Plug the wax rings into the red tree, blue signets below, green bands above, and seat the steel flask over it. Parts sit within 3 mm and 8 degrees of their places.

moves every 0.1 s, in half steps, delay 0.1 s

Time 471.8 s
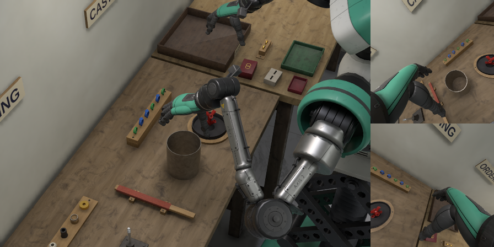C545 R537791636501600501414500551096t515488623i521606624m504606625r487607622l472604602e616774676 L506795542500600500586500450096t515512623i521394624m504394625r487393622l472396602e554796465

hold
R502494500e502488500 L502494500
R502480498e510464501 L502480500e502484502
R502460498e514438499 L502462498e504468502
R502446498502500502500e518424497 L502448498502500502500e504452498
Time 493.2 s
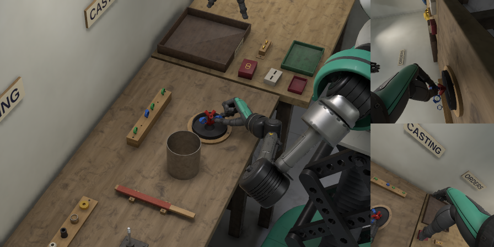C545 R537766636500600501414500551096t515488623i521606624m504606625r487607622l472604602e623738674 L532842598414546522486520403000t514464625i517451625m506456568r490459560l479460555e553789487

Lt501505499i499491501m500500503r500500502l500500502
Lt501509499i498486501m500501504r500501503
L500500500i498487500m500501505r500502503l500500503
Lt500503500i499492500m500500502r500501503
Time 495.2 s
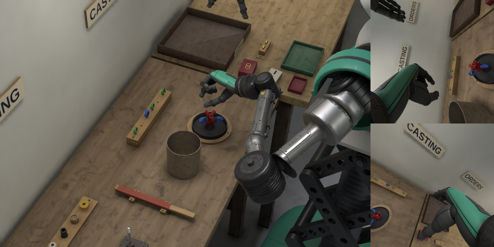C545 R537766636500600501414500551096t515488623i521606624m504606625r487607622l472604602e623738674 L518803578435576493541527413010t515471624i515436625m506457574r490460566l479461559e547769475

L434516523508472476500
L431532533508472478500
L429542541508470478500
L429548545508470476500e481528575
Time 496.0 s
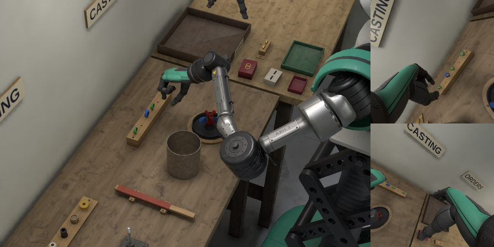C545 R537766636500600501414500551096t515488623i521606624m504606625r487607622l472604602e623738674 L491817591471594482580513441010t515471624i515436625m506457574r490460566l479461559e540779501

L429556543508472478500
L437558538507476482500
L456564525505486490500
L475564512502494496500
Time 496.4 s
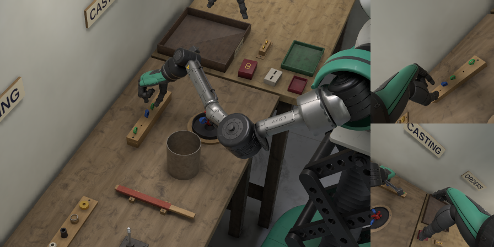C545 R537766636500600501414500551096t515488623i521606624m504606625r487607622l472604602e623738674 L477829601491598483591501458010t515471624i515436625m506457574r490460566l479461559e540781520

L490556503502498500500
L498542500
L500526498
L500512500500500502500
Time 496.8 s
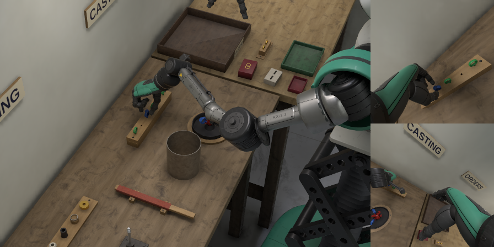C545 R537766636500600501414500551096t515488623i521606624m504606625r487607622l472604602e623738674 L474840602494599484592500461010t515471624i515436625m506457574r490460566l479461559e542783526

hold
hold
hold
L500498502
L500496502t500497500i500503500
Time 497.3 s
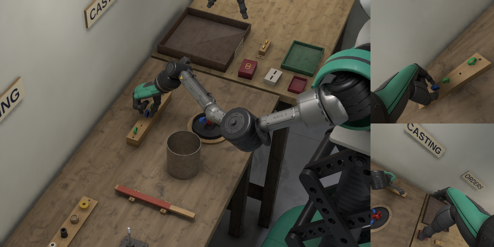C545 R537766636500600501414500551096t515488623i521606624m504606625r487607622l472604602e623738674 L474842602493599484592500461010t515471624i515436625m506457574r490460566l479461559e542783526

Lt500495500i500505500
Lt500495500i500505500
Lt500495500i501505500
L500500500t500496500i501505500
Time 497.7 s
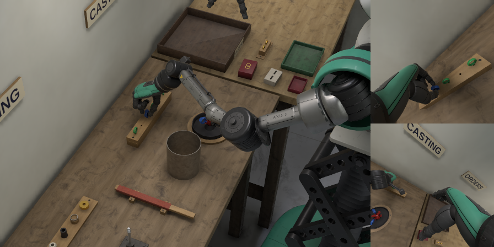C545 R537766636500600501414500551096t515488623i521606624m504606625r487607622l472604602e623738674 L474841603493599484592501461003t515467624i516440626m506457574r490460566l479461559e542783526

Lt500496500i501505500
Lt500495500i501505500
Lt500498500i500505500
L500496500t500496498i500504498m500500499r500500499
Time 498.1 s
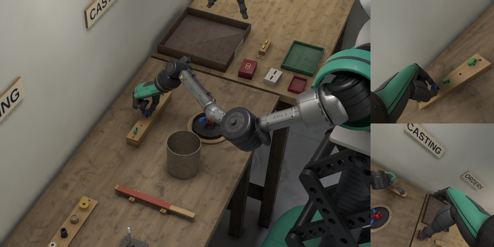C545 R537766636500600501414500551096t515488623i521606624m504606625r487607622l472604602e623738674 L474841603493599484592501461000t515463625i517445626m506457574r490460566l479461559e542783526

L500482500t501493497i501507497m500500497r500500497l500500497e492490495
L502466500i501505497
L516458505494498500500t500493498i501506498m500500497r500500497
L535462511486496499500t500496499i500503499m500500497r500500497l500500498
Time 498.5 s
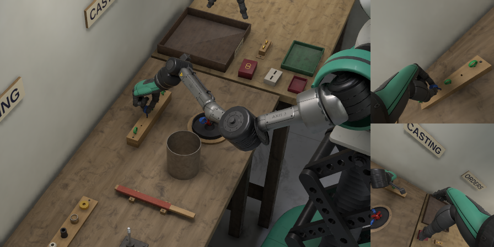C545 R537766636500600501414500551096t515488623i521606624m504606625r487607622l472604602e623738674 L474838603493599484592501461000t515460623i517449625m506456572r490460564l479461557e541782526

L561476520476496498500t500501501i500498501m500500503r500500503l500500503
L578492528466494496500t500499500i500500499
L588498530462492495500t501494498i501505498m500500501r500499501l500500501
L588500530462492497500m500500497r500500497l501500497
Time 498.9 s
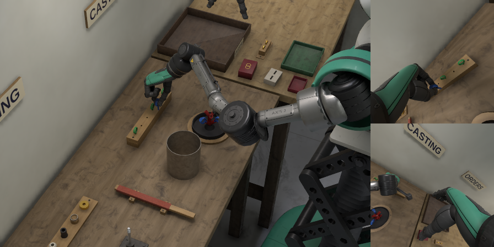C545 R537766636500600501414500551096t515488623i521606624m504606625r487607622l472604602e623738674 L485833606494595469593494465000t515461624i517447625m506457573r490460565l479461558e542781532

L588502528462492497500r500500497l501500497
L588500528464492497500m500500497r500500497l501499498
L588500528464492495500t500499500i499500500m500500503r500499503l500500503e538484583
L588502528464492495500t500495499i500504499m500500501r500499501l500500501e540472587
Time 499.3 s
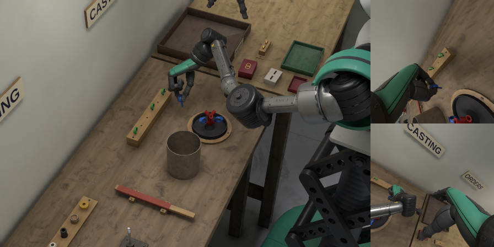C545 R537766636500600501414500551096t515488623i521606624m504606625r487607622l472604602e623738674 L504832610498584446595485473000t515459624i517448625m507457570r490460562l479461556e548780547

L585506524464494497500m500500498r499499499l500500499e542468581
L573510515470494498500i501505498m500500497e545474569
L546518499482496499500t501494498i501506498m500500497r500500497l500500498e526488536
L521520487492498497500m500500497r500500497l500499498e504496506
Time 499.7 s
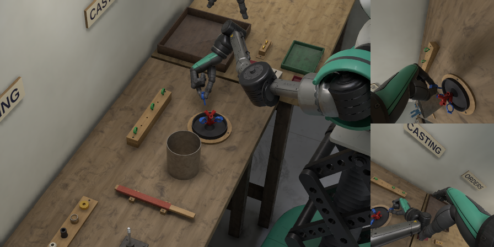C545 R537766636500600501414500551096t515488623i521606624m504606625r487607622l472604602e623738674 L521833614502568427596478483000t515459624i517448625m507457569r490459562l479460556e557775563

L505520482m500500497l500499498e492500493
L501510490t501495499i501504499r500499498e492498493
Lm500499499
Li501505498r500499499
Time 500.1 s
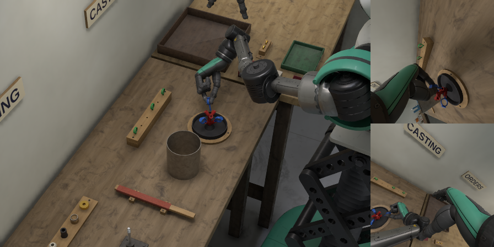C545 R537766636500600501414500551096t515488623i521606624m504606625r487607622l472604602e623738674 L524836612504565424596477484000t515459624i517448625m507457566r490459559l478459553e557774563

Lt501494498i501506498
Ll500500499
L500500498500500502500m500500499
L500504496494504504500
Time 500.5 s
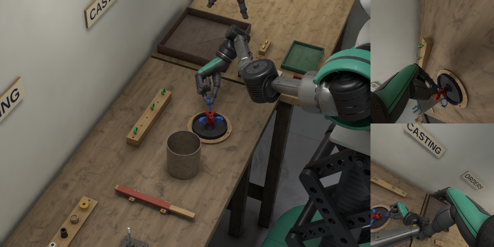C545 R537766636500600501414500551096t515488623i521606624m504606625r487607622l472604602e623738674 L524836612504565425596477484000t515459624i517448625m507456566r490458558l478459553e557774563

L500508494489508507500t501493498i501507498
L503508492485508509500
L505508492487508509500r500499499
L503508492492506505500
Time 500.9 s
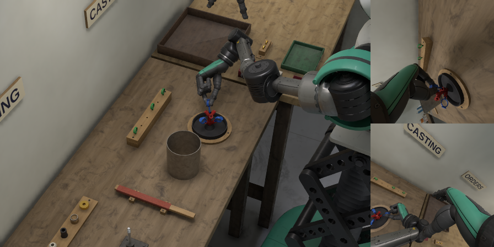C545 R537766636500600501414500551096t515488623i521606624m504606625r487607622l472604602e623738674 L524838611498561420596480482000t515459624i517448625m507456565r490458558l478459552e559775565

L501508490
L499508490
L499508492
L500508494
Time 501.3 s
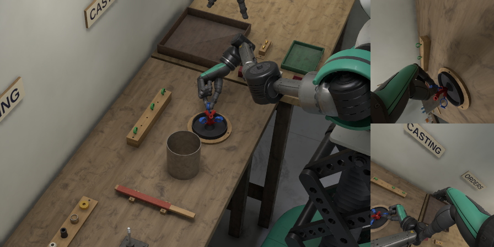C545 R537766636500600501414500551096t515488623i521606624m504606625r487607622l472604602e623738674 L524839609494557418596481480000t515459624i517448625m507456565r490457557l478459552e559776564

L500508494
L501508492
L501506492
L502504496
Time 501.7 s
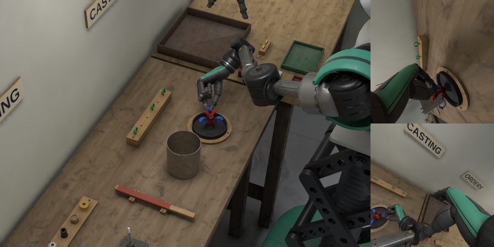C545 R537766636500600501414500551096t515488623i521606624m504606625r487607622l472604602e623738674 L524841607494557418596481480000t515459624i517448626m507456565r490457557l478459552e559777563

hold
hold
hold
Lt500496499i500504499
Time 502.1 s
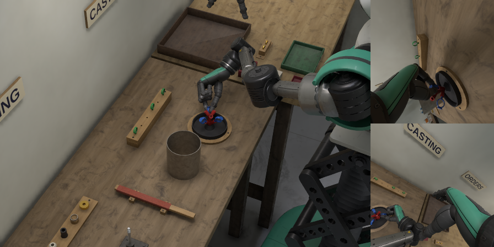C545 R537766636500600501414500551096t515488623i521606624m504606625r487607622l472604602e623738674 L524842607494557418596481480000t515459624i517448626m507456565r490457557l478459552e558777562

Lt500499500i500501500
Lt500501500i500499500
Lt500501500i500499500
Lt500502499i500498499
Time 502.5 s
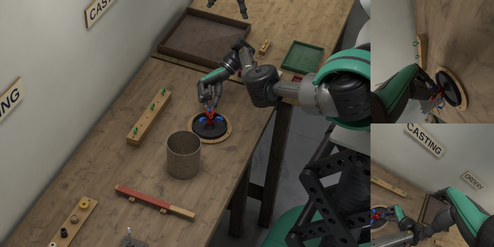C545 R537766636500600501414500551096t515488623i521606624m504606625r487607622l472604602e623738674 L524842607494557418596481480000t515461625i517447626m507456565r490457557l478459552e558777562

Lt500503500i500497500
Lt500507500i499491500m500501503r500501502l500500502
Lt500508500i498490500m500501505r500502504l500500503
Lm500500504r500501504l500501503
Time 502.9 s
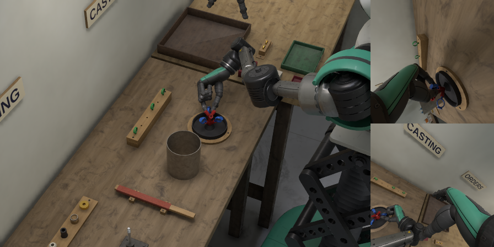C545 R537766636500600501414500551096t515488623i521606624m504606625r487607622l472604602e623738674 L524842607494557418596481480002t515466625i517442626m507456566r490458558l478459553e558777562

Lm500499504r500500504l500500502
Lm500499503r500500503l500500502
hold
L500494506m499500502r500500502l501500502
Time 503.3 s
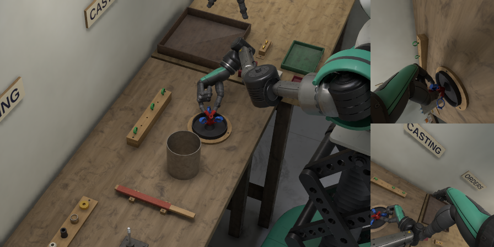C545 R537766636500600501414500551096t515488623i521606624m504606625r487607622l472604602e623738674 L524842607494557418596481480009t515470624i515436625m507456571r490459563l478460556e558777562

L499480520r500500502
L494462528502500500500m500500502
L480444521508502501500r500501501l500501501
L464432503518504501500m500501501r500501501
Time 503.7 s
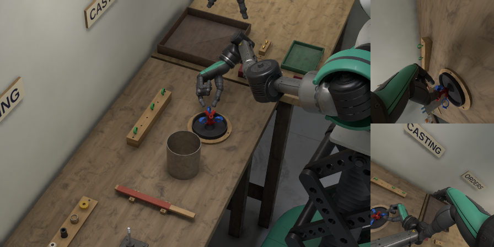C545 R537766636500600501414500551096t515488623i521606624m504606625r487607622l472604602e623738674 L523836611494558419596482480009t515470624i515436625m506456573r490459565l479460558e560775565

L445426480524504502500
L436428473530506500500l501500501e420466418
L429440485532506500500
L429462509534508500500
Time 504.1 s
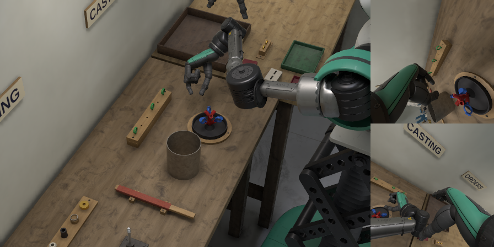C545 R537766636500600501414500551096t515488623i521606624m504606625r487607622l472604602e623738674 L512822609491573432595487473009t515470624i515436625m506457574r490460566l479461559e545769553

L429490533534508500500
L432512551534506500500
L437530564532506500500
L443540568530506500500
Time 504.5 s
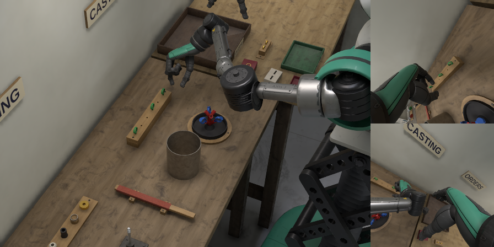C545 R537766636500600501414500551096t515488623i521606624m504606625r487607622l472604602e623738674 L497821617488587451594493466009t515470624i515436625m506457574r490460566l479461559e541767548

L447546564528506502500
L456552551524506502500
L474560530514504503500
L487560515
